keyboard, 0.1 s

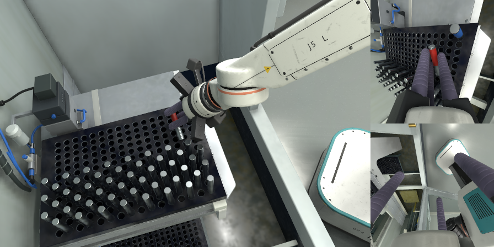R 399 369 715, 0 100 0, 51 0 86, 116. L -78 580 401, -59 77 24, 75 41 51, 22. Camera 660, -7 83 55, 100 9 0

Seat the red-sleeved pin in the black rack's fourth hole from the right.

L> d3 r2 i2 q7 j1 x22
